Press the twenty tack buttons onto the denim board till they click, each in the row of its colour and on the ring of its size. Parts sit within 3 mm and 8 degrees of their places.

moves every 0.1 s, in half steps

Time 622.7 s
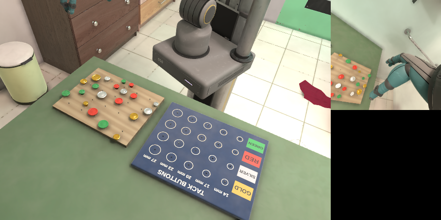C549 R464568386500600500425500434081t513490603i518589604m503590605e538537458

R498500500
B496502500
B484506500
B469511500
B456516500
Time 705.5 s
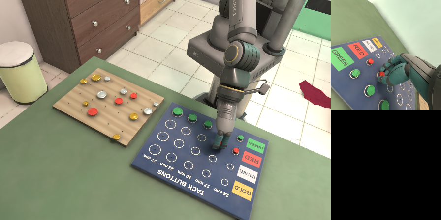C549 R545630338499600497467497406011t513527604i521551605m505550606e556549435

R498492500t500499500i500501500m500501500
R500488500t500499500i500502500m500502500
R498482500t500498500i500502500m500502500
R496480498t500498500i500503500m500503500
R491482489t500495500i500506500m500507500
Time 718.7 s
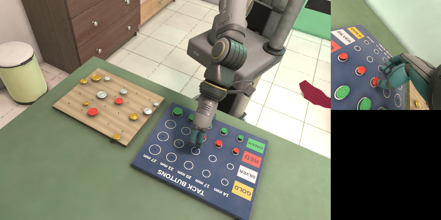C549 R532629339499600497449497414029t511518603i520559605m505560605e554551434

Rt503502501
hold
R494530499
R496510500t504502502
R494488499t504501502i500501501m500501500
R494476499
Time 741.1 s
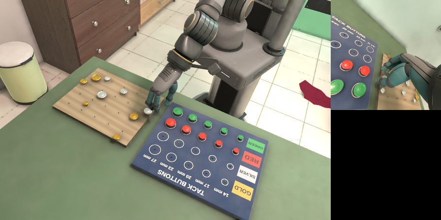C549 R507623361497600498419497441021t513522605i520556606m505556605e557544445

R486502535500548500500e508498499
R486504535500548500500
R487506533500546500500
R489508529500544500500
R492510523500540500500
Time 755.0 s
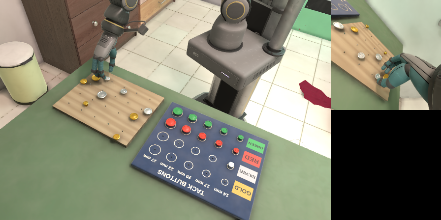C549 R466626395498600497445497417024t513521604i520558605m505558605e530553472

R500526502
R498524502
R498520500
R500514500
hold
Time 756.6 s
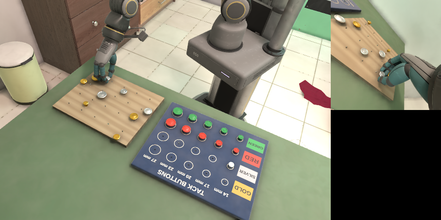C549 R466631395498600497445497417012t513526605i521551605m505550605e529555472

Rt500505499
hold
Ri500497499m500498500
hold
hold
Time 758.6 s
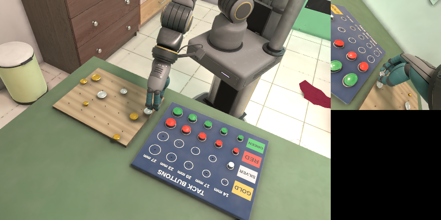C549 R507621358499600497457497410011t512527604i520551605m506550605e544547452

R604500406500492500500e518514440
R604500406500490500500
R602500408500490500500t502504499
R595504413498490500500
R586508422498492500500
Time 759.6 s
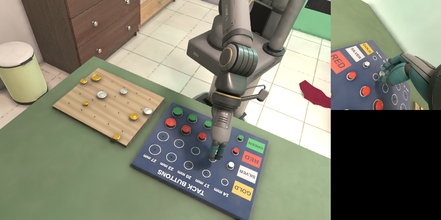C549 R540626327499600497467497406011t514527605i520551605m506550605e551556429

Rt499504499
hold
hold
hold
hold
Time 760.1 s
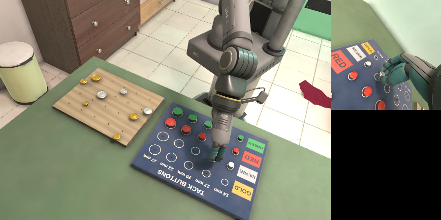C549 R540627327499600497467497405011t513527604i520551605m506550605e551556429

hold
R498498502
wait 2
R498504502
R498510502
R498514504
R500512502
R500510502
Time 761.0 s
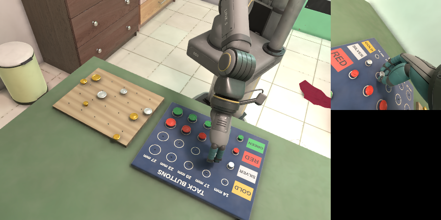C549 R540629328499600497467497406011t513527604i520551605m506550605e551557429

R498508502
R498504502
hold
hold
Rt500503499i499498499
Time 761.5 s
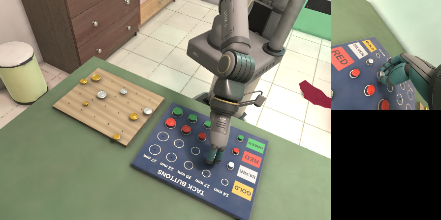C549 R540630328499600497467497406011t513527604i520551605m506550605e551557429

R500496502t500501500i500499500m500499500
R500492502t500499500i500501500m500501500
R498486500t500499500i500501500m500502500
R498482500t500498500i500502500m500502500
R496480496t500497500i500503500m500503500
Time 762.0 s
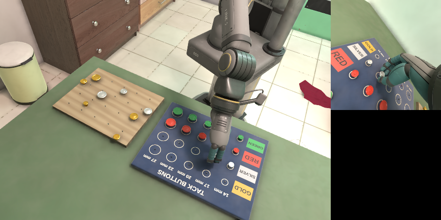C549 R540628328499600497468497405014t513525605i520553605m506552605e551556429

R491482487t500494500i500506500m500507500
R488488479i500506500m500507500
R486496475t500496500
R488504477
R491510485
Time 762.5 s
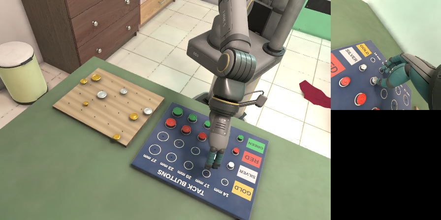C549 R538627324499600497467497406027t512519605i520560605m506559605e550560426

R495516493
R498522498
R498526502
R498534502
R498538502
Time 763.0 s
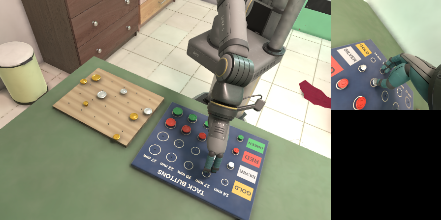C549 R538628323499600496468496405028t512519604i520560605m506559605e549561425

hold
Rt502499501
hold
hold
R496512498t503498502
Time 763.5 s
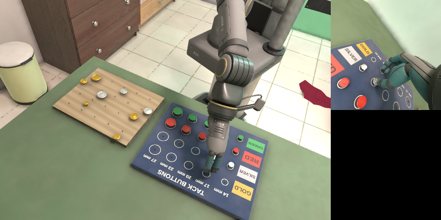C549 R538629323500600497468497405027t511520603i520560605m506559605e549562425

R496488498i500499500
R494474499t501498501
R491462507t501499500
R475460528498504502500
R457468546498508500500t500501500
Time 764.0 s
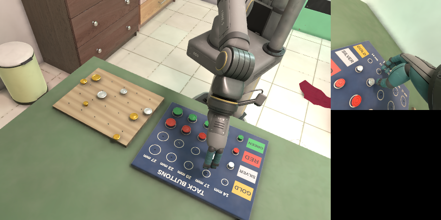C549 R536624324499600497467497406027t513519605i520559605m506559605e549559427

R433478568500516500500e487460553
R417486584500522500500t499500500e488458561
R408494593500528500500e492460563
R404498599500528500500e500462560
R404498599500528500500e502468557
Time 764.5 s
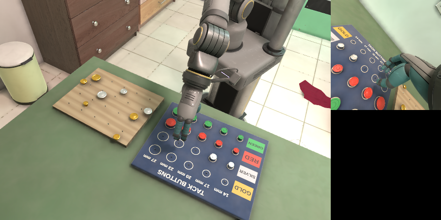C549 R520621341498600496453496412027t513519605i520559605m506559605e547551439

R403498601500528500500
R403500601502530500500
R401500601502530500500
R402500599502528500500
R404500599500528500500
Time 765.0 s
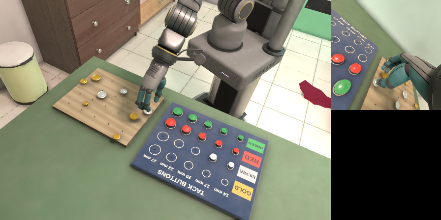C549 R499621362498600497435496424027t513519605i520559605m506559605e548545450

R410502591500528500500
R419506584500528500500
R433512568500526500500
R446518555500522500500
R464522535502516500500
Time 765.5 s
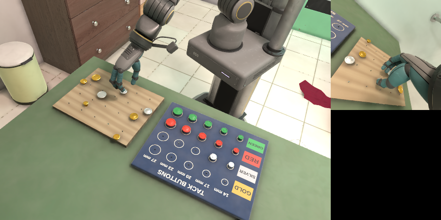C549 R482623379497600497421496438027t513519605i520559605m506559605e548544454

R480522520502510500500
R493514507500506500500
R498506502
hold
hold
R500500500
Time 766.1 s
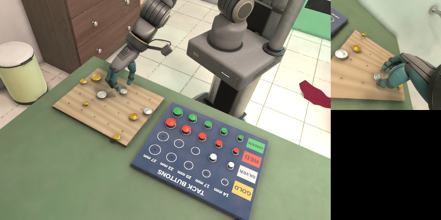C549 R480626382497600498418496442027t513519605i520559605m506559605e547545453

hold
R500506500
R500514500
R500522500
R500526500
R500524500
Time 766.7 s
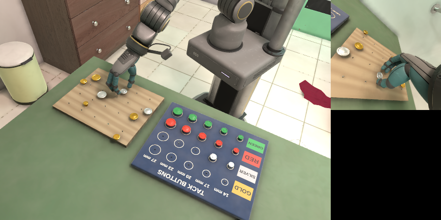C549 R480629382497600498418496442027t513519605i520559605m506559605e546546452

R500518500
R498510500
hold
hold
hold
R500500500t500506500i500495500m500495500
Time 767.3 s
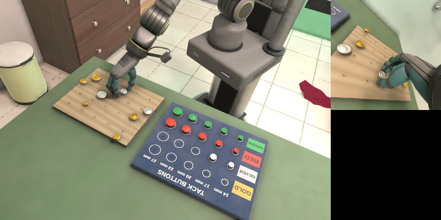C549 R480631381497600498418496442027t513519605i520559605m506559605e546546451

hold
Ri500494500m500494500
Rt500505500i500494500m500494500
Rt500505500i500494500m500494500
Rt500500499i499499500m500494500
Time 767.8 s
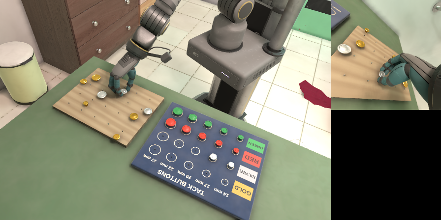C549 R480631381497600498418496442014t512525605i521552606m506551606e546546451

Rt501505499i499497499m500498499
Rt501507498
hold
Rt500506499
hold
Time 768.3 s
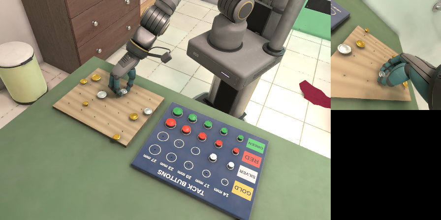C549 R480631381497600498418496442014t513525605i521552606m506552606e546546451

hold
R498492502
R500484500
R504466496500496500500
R513454487500490500500
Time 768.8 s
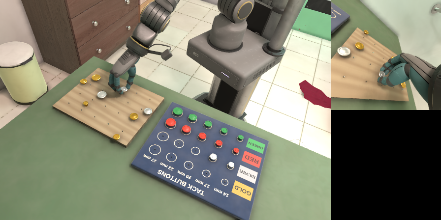C549 R480628381497600498419496441014t512525605i521552606m506552606e546546452

R533450467500484500500
R554458445500480500500
R574474425500476500500
R585486414500474500500e504504482
R591496411500474498500
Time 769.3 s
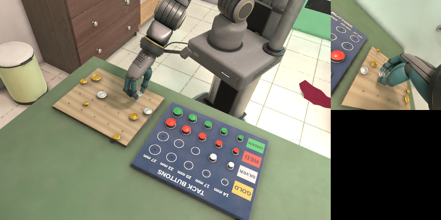C549 R494621368497600497429496429014t512525605i521552606m506552606e549544452

R594498409500474498500
R594500409500474500500
R594500409500472500500
R592500409500474500500
R591500411498474500500
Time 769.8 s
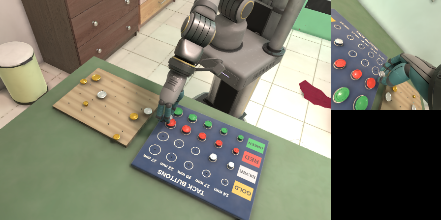C549 R514621348498600498445497417014t512525605i521552606m506552606e549548444

R585504416498474500500
R578510425498474500500
R562518440500476500500
R547524454500480500500
R527526473500486500500
